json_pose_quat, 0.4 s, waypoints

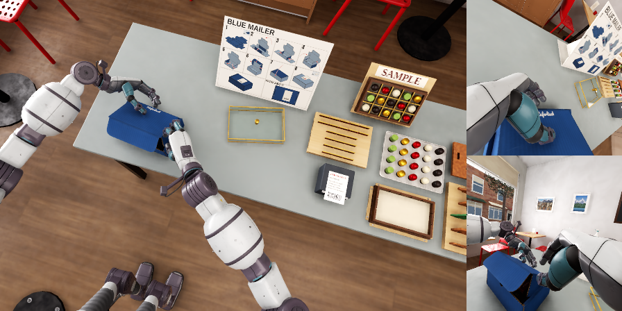R 642 -37 997, 28 59 -76, 83 24 50, 27, tips 22 37 153, 30 77 154, 6 93 154. L 787 119 896, -44 -82 -37, -79 15 60, 69, tips 20 -14 153, 30 -103 155, 6 -103 154. Base. Camera 375 -328 1936, 29 6 -96, 29 -96 2
{"right": {"position": [0.642, -0.037, 0.997], "rotation": [0.043, -0.509, -0.787, -0.345], "gripper": 0.027, "thumb": [0.022, 0.037, 0.153], "index": [0.030, 0.077, 0.154], "middle": [0.006, 0.093, 0.154]}, "left": {"position": [0.787, 0.119, 0.896], "rotation": [0.551, 0.643, -0.521, 0.106], "gripper": 0.069, "thumb": [0.020, -0.014, 0.153], "index": [0.030, -0.103, 0.155], "middle": [0.006, -0.103, 0.154]}, "base": [0.000, 0.000, 0.000]}

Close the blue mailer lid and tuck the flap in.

{"right": {"position": [0.594, 0.022, 1.007], "rotation": [-0.095, -0.570, -0.745, -0.332], "gripper": 0.018, "thumb": [0.021, 0.044, 0.153], "index": [0.030, 0.070, 0.155], "middle": [0.006, 0.092, 0.154]}, "left": {"position": [0.787, 0.119, 0.895], "rotation": [0.550, 0.643, -0.522, 0.107], "gripper": 0.070, "thumb": [0.018, -0.013, 0.153], "index": [0.030, -0.103, 0.154], "middle": [0.005, -0.103, 0.154]}, "base": [0.000, 0.001, 0.000]}
